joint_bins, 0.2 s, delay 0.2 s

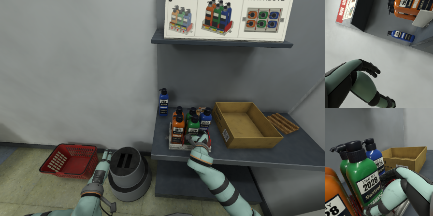R joints 1 18 -22 123 -11 -90 151, 455 -252 922, 82 18 -55, 22 -98 1, 62, tips 12 2 104, 17 77 105, 3 77 105. L joints 36 55 -86 131 -18 -100 112, 393 160 917, 74 15 -66, -66 36 -66, 65, tips 12 0 104, 18 -78 105, 3 -78 105. Torso joints 300. Base. Head -11 38. Camera 113 -16 1437, 73 -15 -67, -19 -98 1

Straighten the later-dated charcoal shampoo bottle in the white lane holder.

131 141 145 139 157 115 104 165 129 133 128 129 121 128 128 121 128 128 128 128 127 128 129 128 206 128 128 128 128 128 128 128 128 128 128 128 128 128 128 128
